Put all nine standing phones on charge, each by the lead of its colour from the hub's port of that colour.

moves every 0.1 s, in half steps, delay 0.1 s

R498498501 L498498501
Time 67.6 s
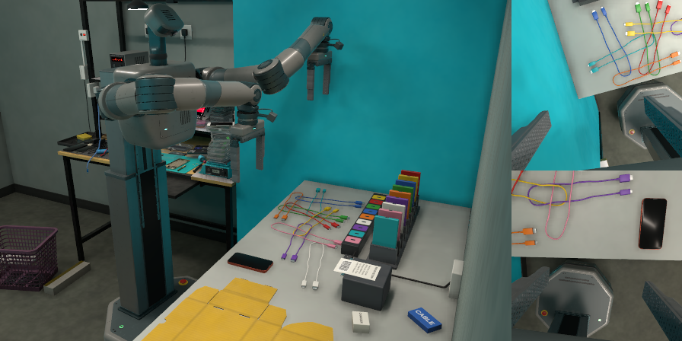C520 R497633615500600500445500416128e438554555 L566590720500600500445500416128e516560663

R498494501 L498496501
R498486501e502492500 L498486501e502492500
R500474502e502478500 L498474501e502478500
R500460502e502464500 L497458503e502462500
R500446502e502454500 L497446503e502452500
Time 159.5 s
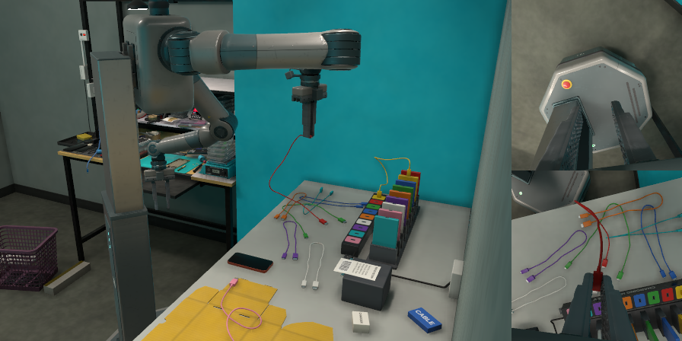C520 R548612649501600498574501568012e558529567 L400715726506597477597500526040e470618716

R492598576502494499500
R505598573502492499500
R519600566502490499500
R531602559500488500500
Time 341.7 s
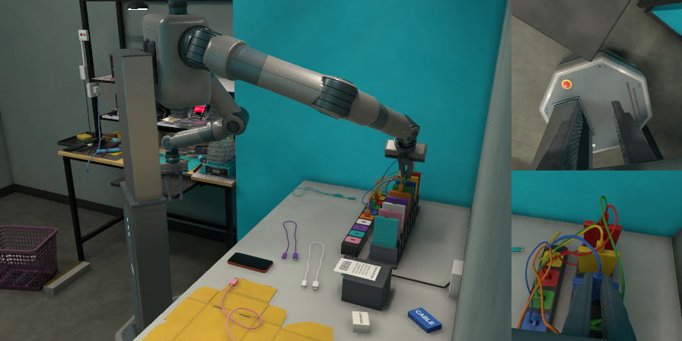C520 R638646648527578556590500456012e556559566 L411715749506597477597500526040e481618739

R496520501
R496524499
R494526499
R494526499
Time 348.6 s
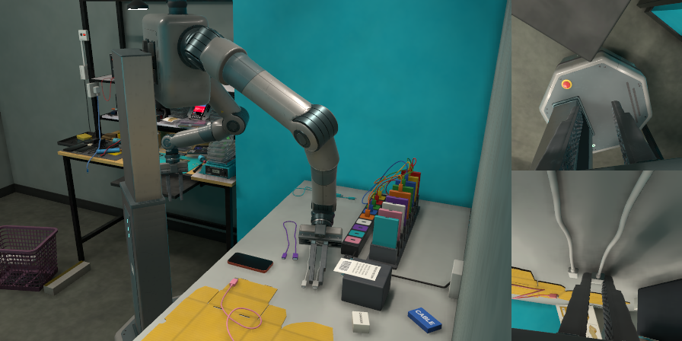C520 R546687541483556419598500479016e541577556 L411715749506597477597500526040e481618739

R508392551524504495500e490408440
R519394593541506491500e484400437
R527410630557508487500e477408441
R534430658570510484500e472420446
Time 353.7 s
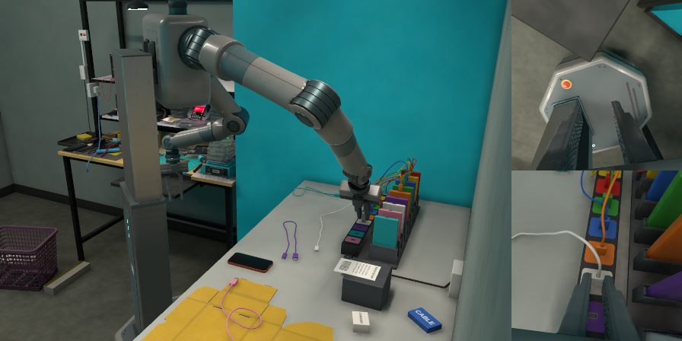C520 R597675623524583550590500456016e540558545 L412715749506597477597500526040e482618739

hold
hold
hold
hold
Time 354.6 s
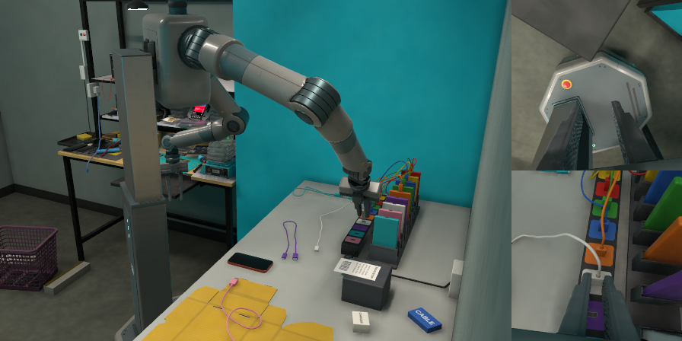C520 R597673623524583550590500456016e540557544 L411715749506597477597500526040e481618739

R499510504
R500512502
R498514501
R496516501
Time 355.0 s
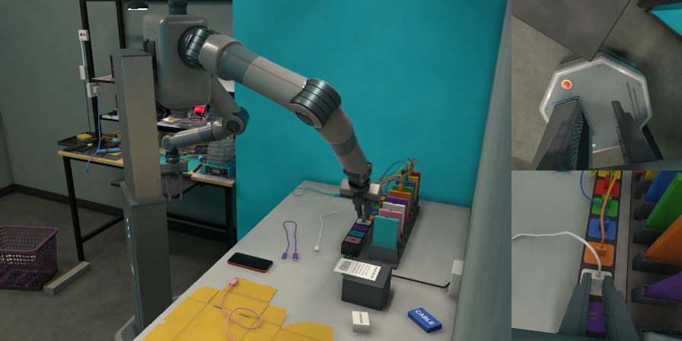C520 R597675623524583550590500456016e540558545 L411715749506597477597500526040e481618739

R496520501
R496528501
hold
R494530499
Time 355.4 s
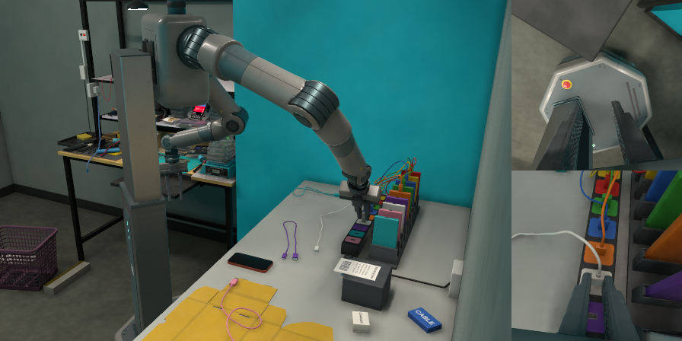C520 R597676623526582551590499456016e540560546 L411715749506597477597500526040e481618739

R494526499
R492524498
R492522498
hold
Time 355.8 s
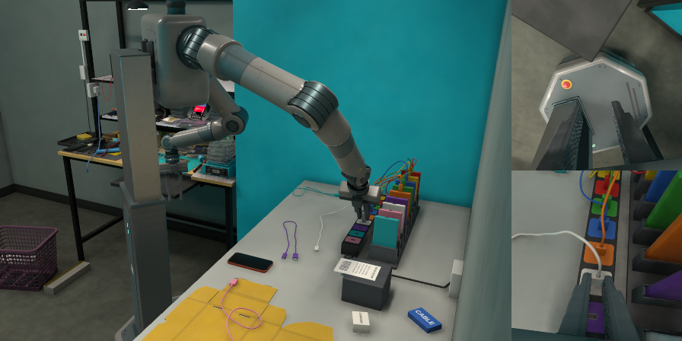C520 R597676623526582551590499456016e540560546 L411715749506597477597500526040e482618739

hold
hold
R494504499
R494486499
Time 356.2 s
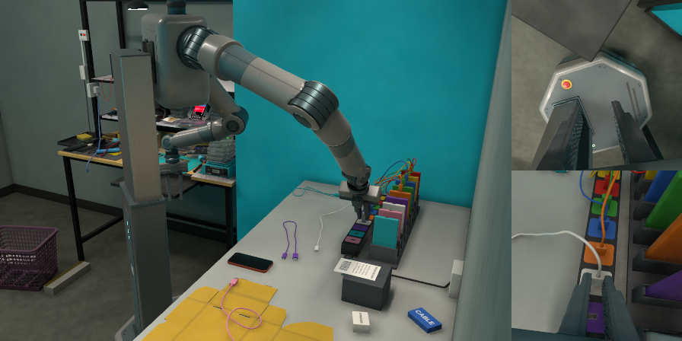C520 R597676623526582551590499456016e540560546 L411715749506597477597500526040e482618739

R494480499
R494476501
hold
hold
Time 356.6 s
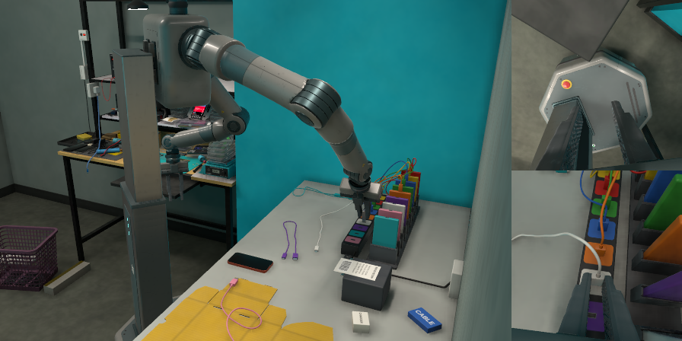C520 R597674623524583550590500456016e540558545 L412715749506597477597500526040e482618739

hold
hold
hold
hold
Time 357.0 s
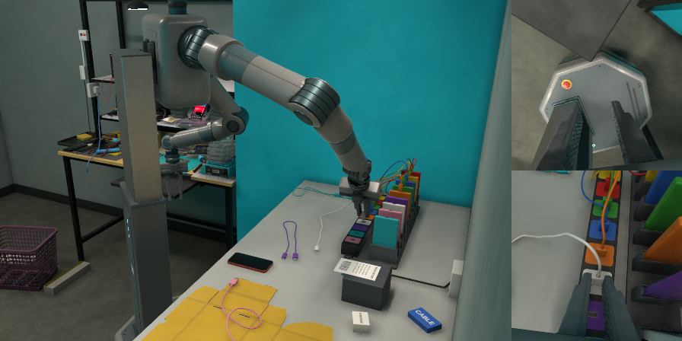C520 R597673623524583550590500456016e539557544 L411715749506597477597500526040e481618739

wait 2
R499502504
R501508504
R503512505
R501514502
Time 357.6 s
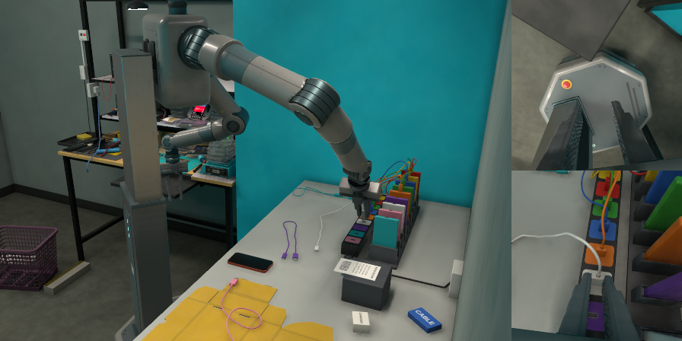C520 R597674623524583550590500456016e540558545 L411715749506597477597500526040e481618739

R499514504
R497518503
R496522501
R496528501
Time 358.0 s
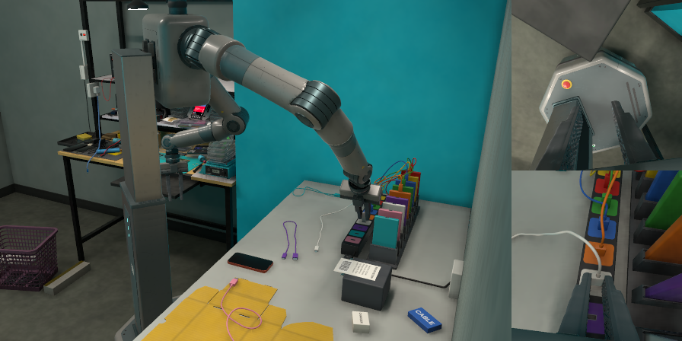C520 R598676624525583550590500456016e540559546 L411715749506597477597500526040e481618739

R494528499
hold
R494524499
R494522499
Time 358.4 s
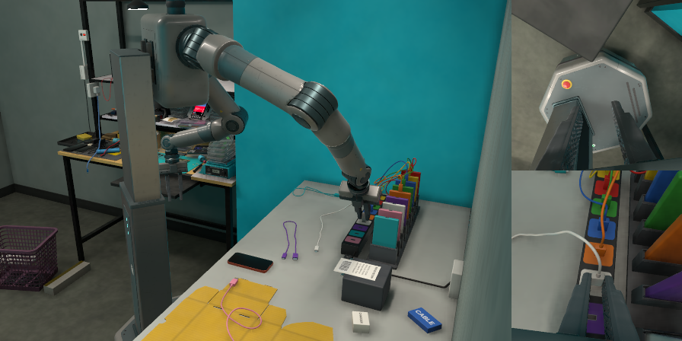C520 R598676624526582551590499456016e540560546 L411715749506597477597500526040e482618739

hold
hold
hold
R494502499
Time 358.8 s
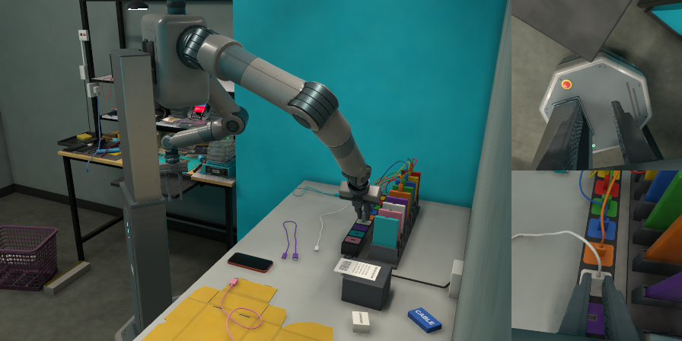C520 R598676624526582551590499456016e540560546 L411715749506597477597500526040e482618739

R494486499
R494480499
R494476501
R493480502
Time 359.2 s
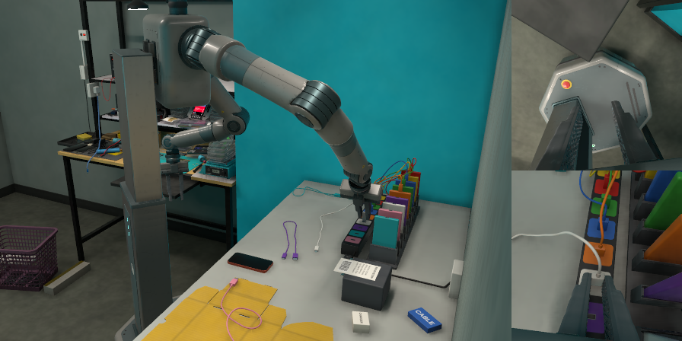C520 R598675623524583550590500456016e540559545 L412715749506597477597500526040e482618739

hold
hold
R498498501
hold
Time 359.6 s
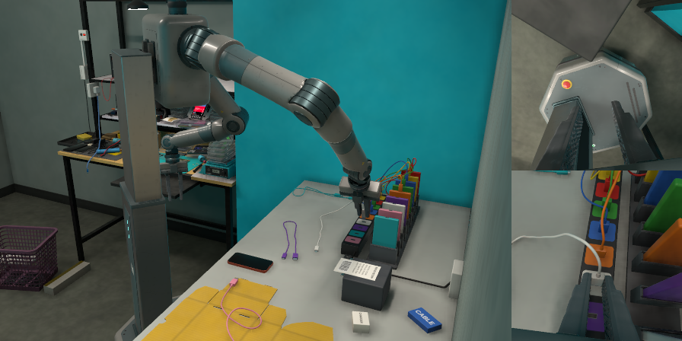C520 R597673623525583550590500456016e539558544 L411715749506597477597500526040e481618739

hold
hold
hold
R496500501509500496500
R494504499518500492500
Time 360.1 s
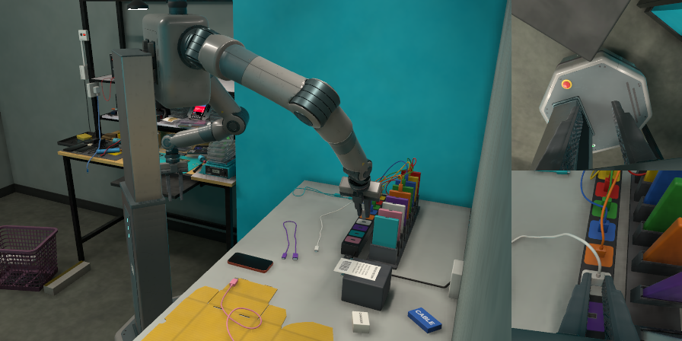C520 R597673623524583550590500456016e539558544 L411715749506597477597500526040e481618739

R495506495521500491500
R497506495
R499504498
R501504504
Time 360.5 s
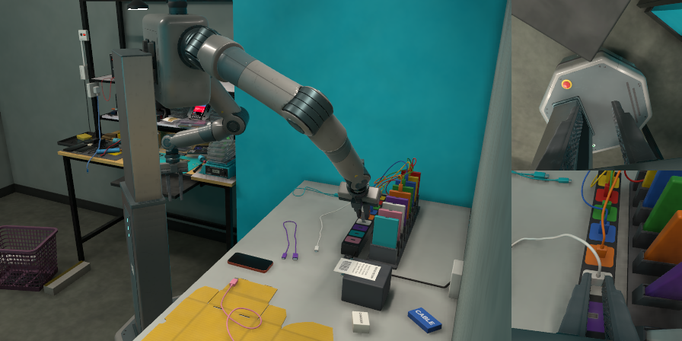C520 R597674623527577557590501456016e534563541 L411715749506597477597500526040e481618739

R502506509500500498500
R502506511
R500504508
R499502506
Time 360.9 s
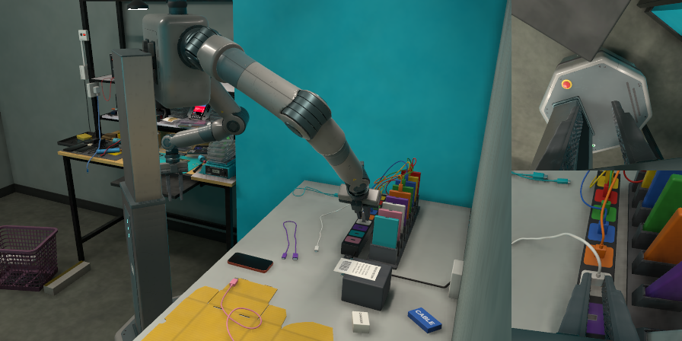C520 R597676623528576558590500456016e534565542 L411715749506597477597500526040e481618739

R498502501
R498502501
R498502501
hold
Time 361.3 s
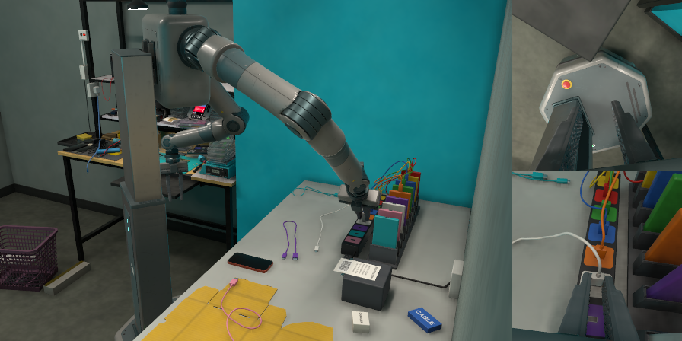C520 R597676624528576558590500456016e534565542 L411715749506597477597500526040e481618739

hold
R496504501
R496508501
R496514501
R496518501
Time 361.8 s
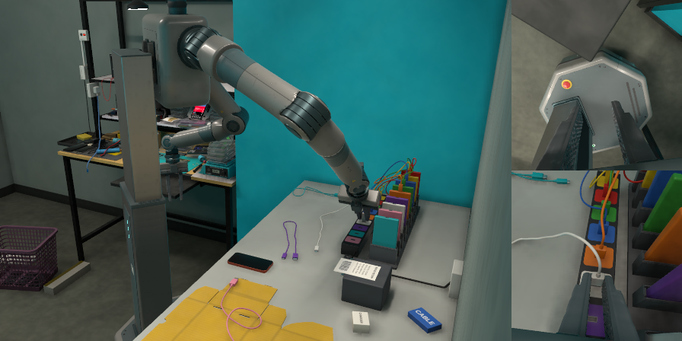C520 R597676624529576558590500456016e534566542 L411715749506597477597500526040e481618739

R494516501
R494516501
R494516499
R494514499
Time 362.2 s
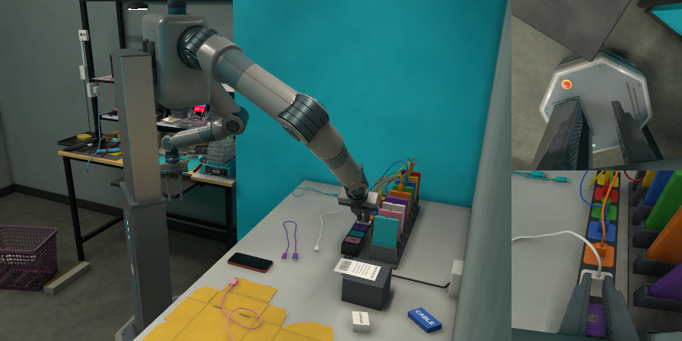C520 R597678624529576559590500456016e533568543 L411715749506597477597500526040e481618739

hold
R494512501
hold
hold
R494504501
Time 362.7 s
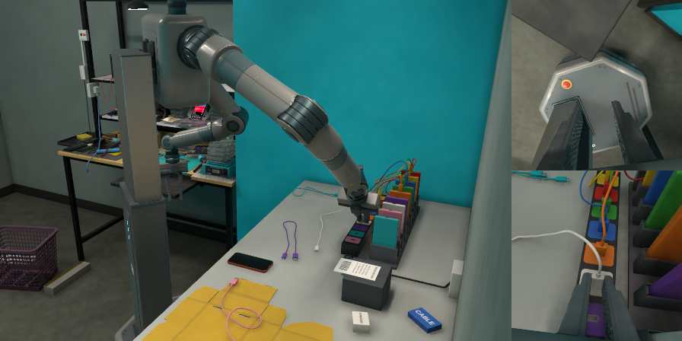C520 R597678624529575559590500456016e533568542 L411715749506597477597500526040e481618739

R494496499
R494494499
hold
hold
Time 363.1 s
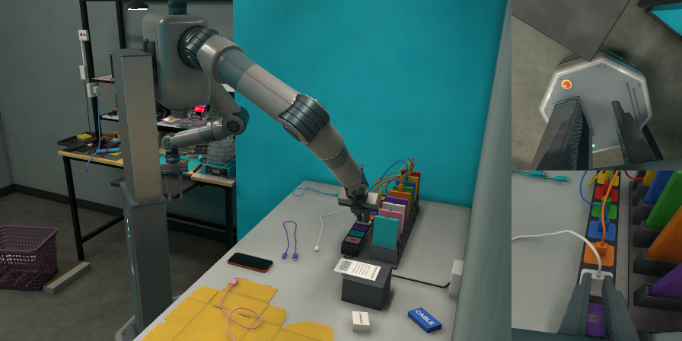C520 R597678624529576558590500456016e533567543 L411715749506597477597500526040e481618739

hold
R494494501500500500510
R494494501500500502508
hold
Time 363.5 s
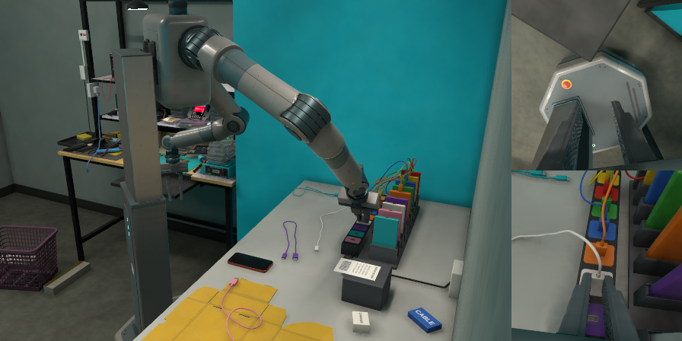C520 R597678624529576558590500456025e534567543 L411715749506597477597500526040e481618739

hold
R495488495
R488470481
R479444460498500500500
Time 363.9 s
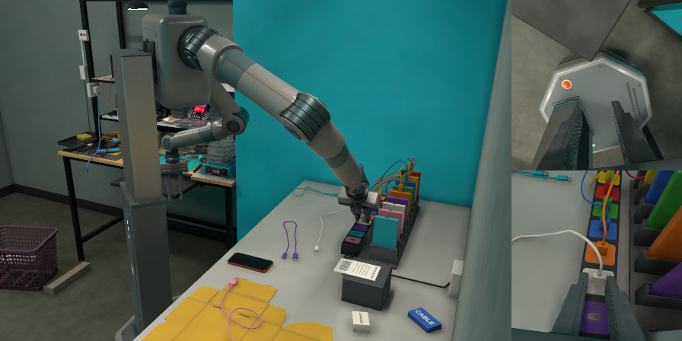C520 R597677623528576558590501456024e534566542 L411715749506597477597500526040e481618739

R468422443496500499500
R466420447491498504500
R472438462484498508500
R481460477476498513500
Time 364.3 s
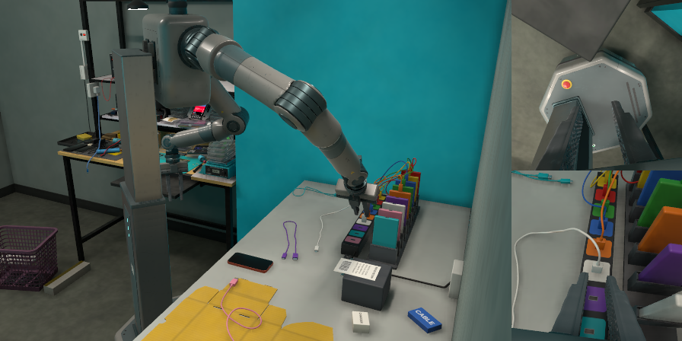C520 R593667615528578556590500456024e529556535 L411715749506597477597500526040e481618739

R487474485470498515500
R480478489460498521500
R462478495444498528500
R436474501429498532500
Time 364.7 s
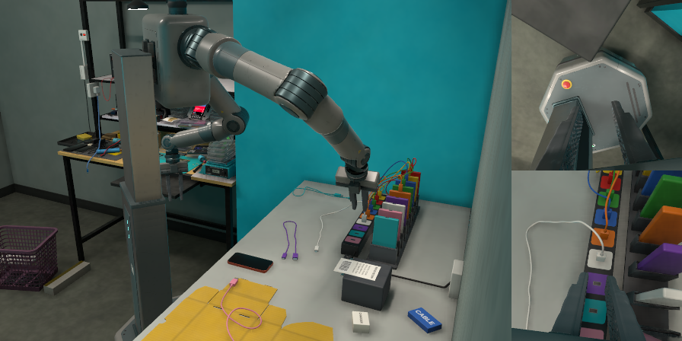C520 R590661612520588543590501457024e530550534 L411715749506597477597500526040e481618739

R410464505417498536500e583504575
R392462503413496537500e596510597
R390470496411492536500
R396486487411486536500
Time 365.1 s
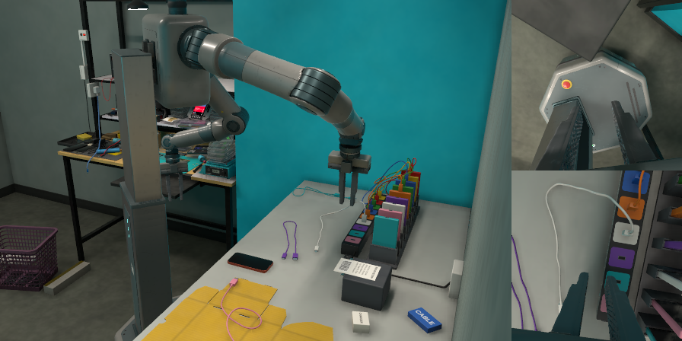C520 R577657612500600502591501458024e541550544 L411715749506597477597500526040e481618739

R412504481412480534500
R426522476412474532500
R439542473411470530500
R448564475418472526500
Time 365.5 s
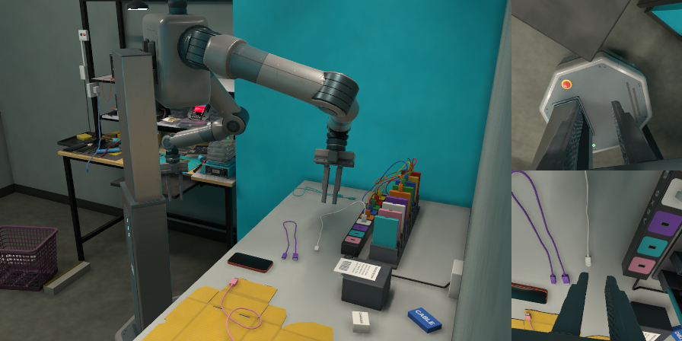C520 R562657609485587453594499467024e557558568 L411715749506597477597500526040e481618739

R461590482436478518500e515610662
R474602490458484511500
R485594494478490505500
R490568498
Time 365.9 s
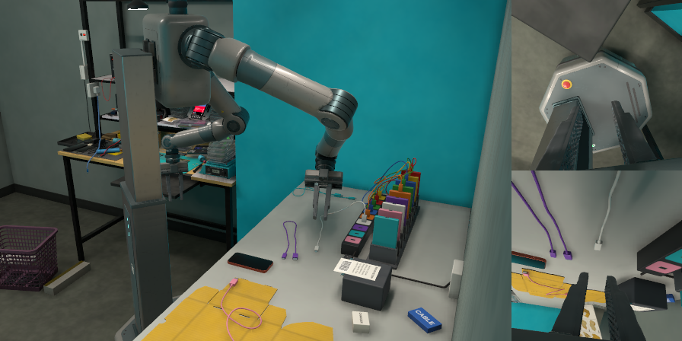C520 R556671606484559421598500481024e561575595 L411715749506597477597500526040e481618739

R496538499
hold
hold
hold
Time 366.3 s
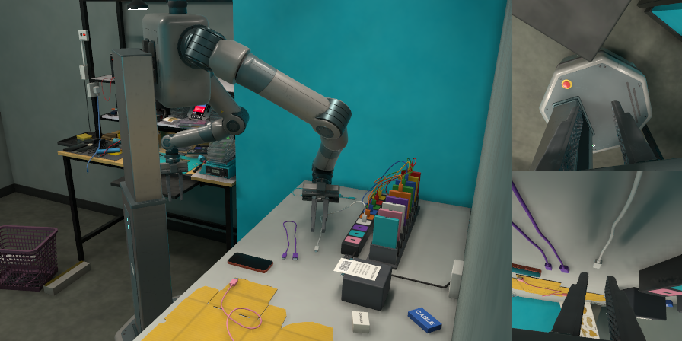C520 R555680605485555418598500483024e559582601 L411715749506597477597500526040e481618739

hold
R492504482500504500500
R489512460500506500500
R486524439500508500500
R485532433500508498500
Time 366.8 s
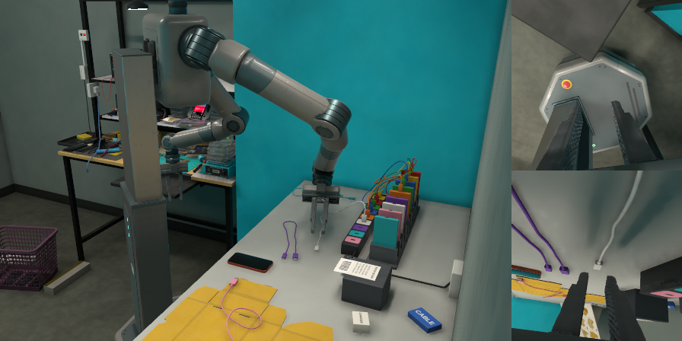C520 R554681603484556419598500481024e559582599 L411715749506597477597500526040e481618739

R487538450
R492538471
R494526490
R498512500500500500500
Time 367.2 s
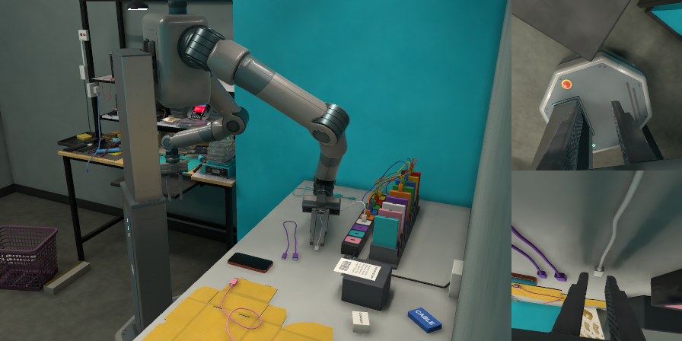C520 R553687593482556419597500478024e556585594 L411715749506597478597500526040e481618739

R498502500
hold
hold
R498500500500500500476
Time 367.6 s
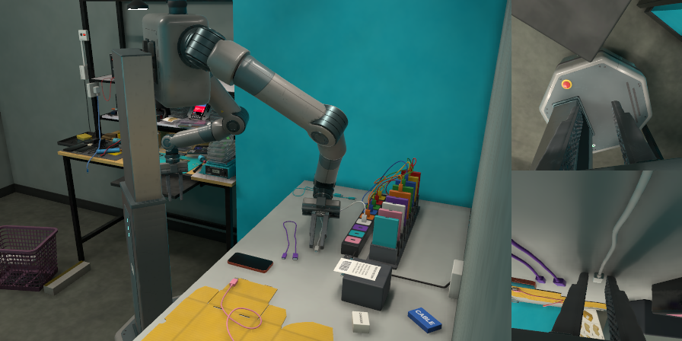C520 R553689593481556419597500478024e556586594 L411715749506597477597500526040e481618739

hold
hold
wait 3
R498478500
R498452500502500499500e515464479
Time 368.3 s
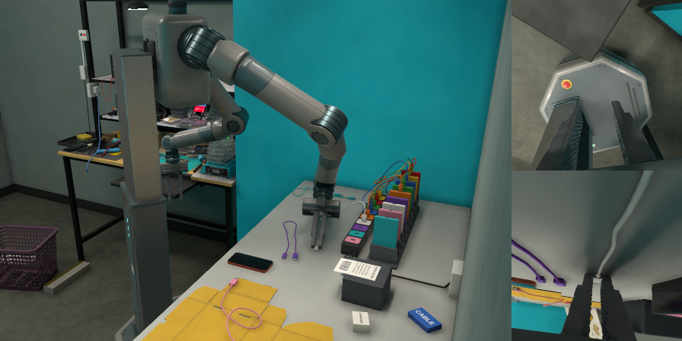C520 R553689593481556419597500478012e556586594 L411715749506597477597500526040e481618739

R499414504509502498500
R500388508520504494500
R502374517542510489500
R504372526561514484500
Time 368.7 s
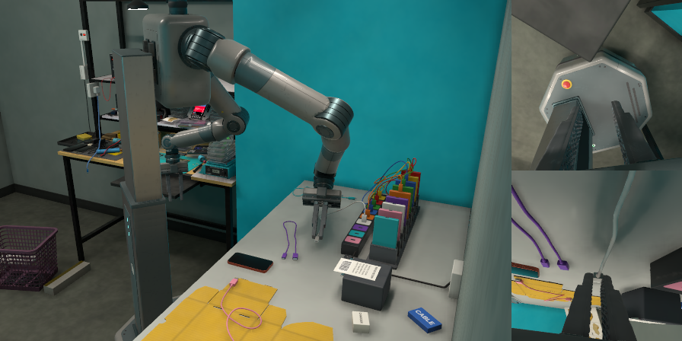C520 R553677594482560422597500477012e558577587 L411715749506597477597500526040e481618739

R506378534575516479500
R509384539580516476500
R513388542582516474500
R520390544583516472500
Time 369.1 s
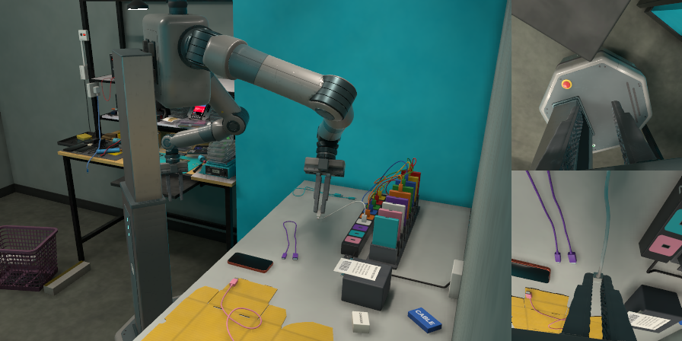C520 R554657599486587453595499470012e552556558 L411715749506597477597500526040e481618739

R537392544581514470500
R558398541582510468500
R590428538582508466500
R618462532581508464500
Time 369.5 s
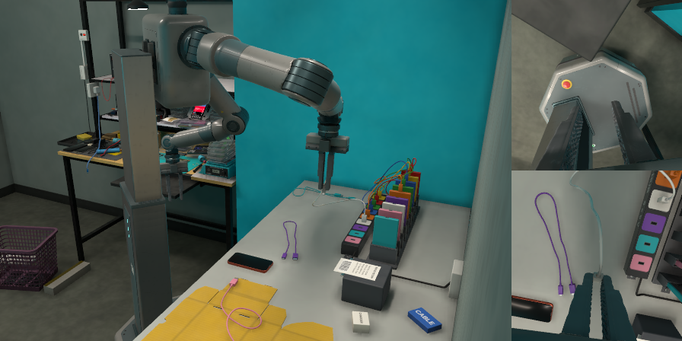C520 R560640606499600498592500462012e531542533 L411715749506597477597500526040e481618739

R641496521576508465500
R651520505568510467500
R654536477545508474500
R647544453
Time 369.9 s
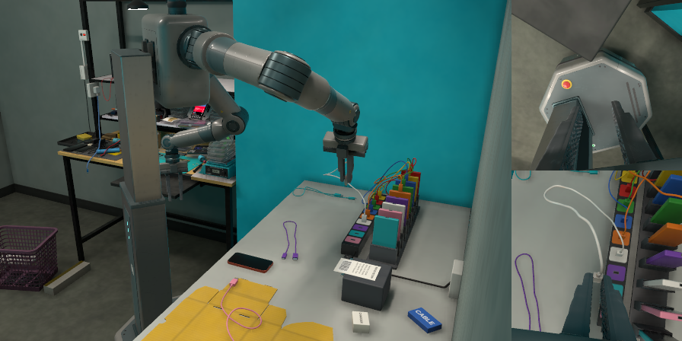C520 R580637611516590541591502459012e519538525 L411715749506597477597500526040e481618739

R638538440509504490500e553524535
R623526441
R600514450
R572506464
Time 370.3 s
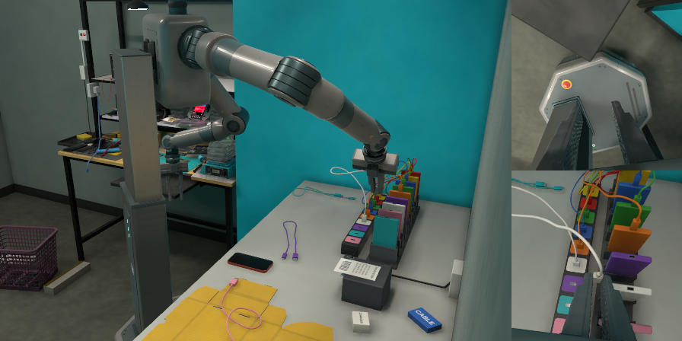C520 R604643602523583551590501457012e526542530 L411715749506597477597500526040e481618739

R540502479
hold
R505498497
hold
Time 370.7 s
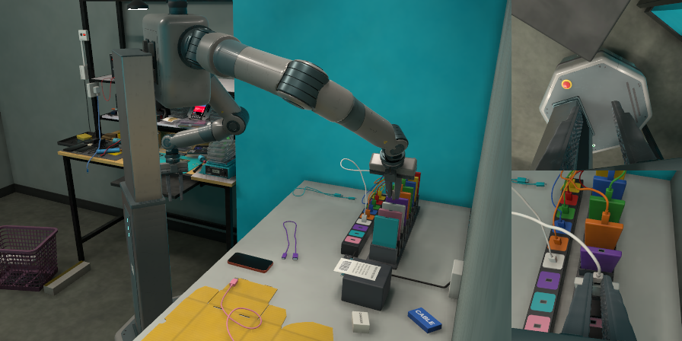C520 R613644597524583550590500456012e530544533 L411715749506597477597500526040e481618739

hold
hold
hold
hold
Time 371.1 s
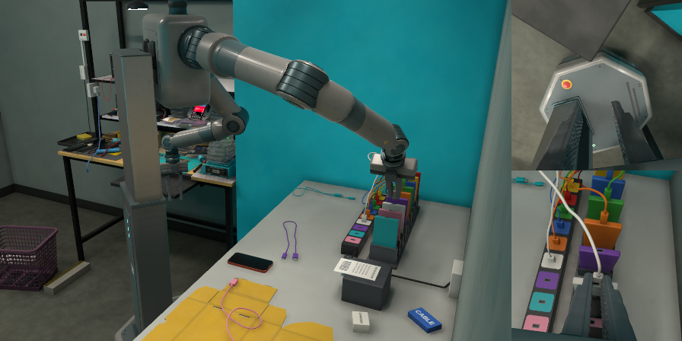C520 R614644597524583550590500456012e530544534 L411715749506597477597500526040e481618739

hold
hold
hold
hold
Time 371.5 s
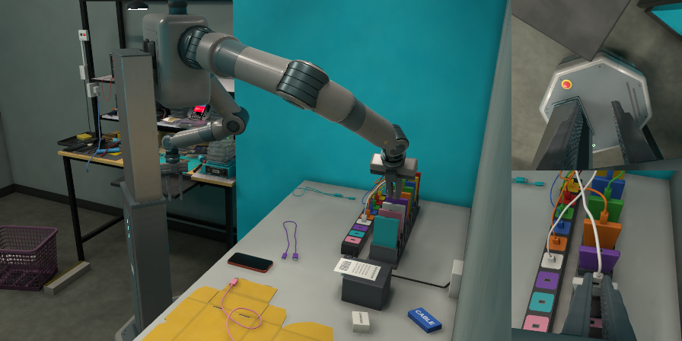C520 R614644597524583550590500456012e530544534 L411715749506597477597500526040e481618739

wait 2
R496500501
R496506499
R496510499
R498514500
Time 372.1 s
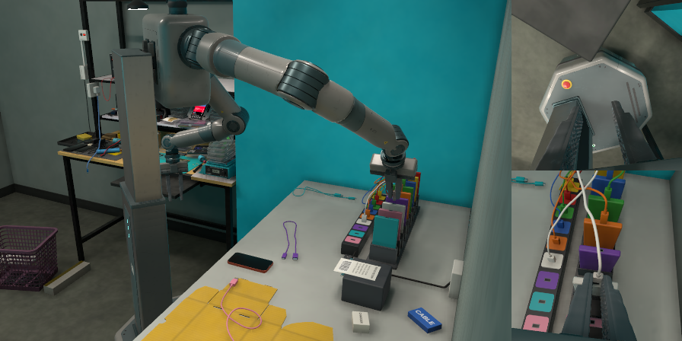C520 R614645597524583550590500456012e531545534 L411715749506597477597500526040e481618739

R498516501
R496518501
R496520501
R496524501
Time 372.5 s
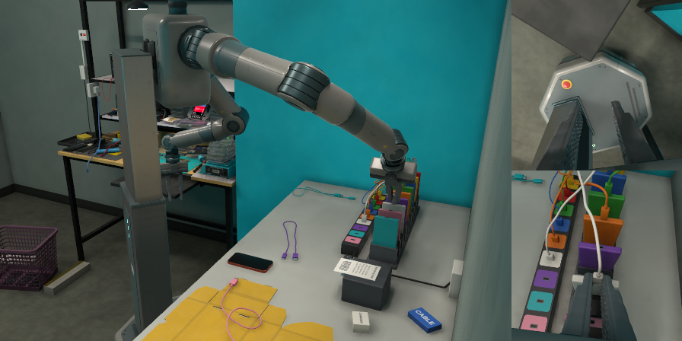C520 R614648597525583550590500456012e531546534 L411715749506597477597500526040e481618739

R494526499
hold
hold
hold
